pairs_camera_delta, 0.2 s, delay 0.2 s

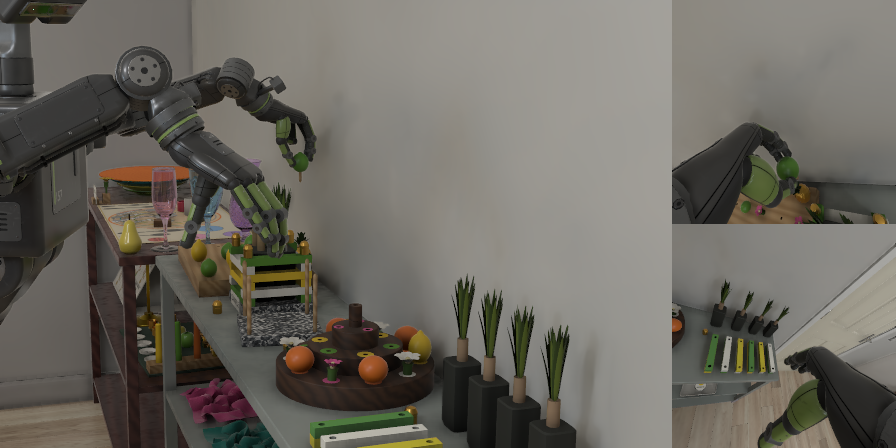R -125 22 1233, -1 98 20, 97 5 -24, 96, tips 15 -12 123, 21 106 124, 4 106 125, -13 107 122, -28 104 102. L -77 -138 2130, 22 95 22, -69 31 -66, 27, tips 14 -27 124, 23 -68 125, 6 -69 125, -10 -43 56, -22 -41 51. Base. Camera 580, 1 -98 -19

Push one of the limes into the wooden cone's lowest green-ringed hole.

R: position x=+1 y=+0 z=+0 | L: position x=+47 y=+50 z=-76 rotation rx=+0.1 ry=+1.7 rz=+0.5 grip=-15 thumb thumb_x=+2 thumb_y=-28 thumb_z=-10 index index_x=-2 index_y=+15 index_z=-4 middle middle_x=+0 middle_y=+13 middle_z=-5 ring ring_x=+0 ring_y=+0 ring_z=+0 little little_x=+1 little_y=+1 little_z=+1 | base forward=+0 left=+0 turn_left=+0.0
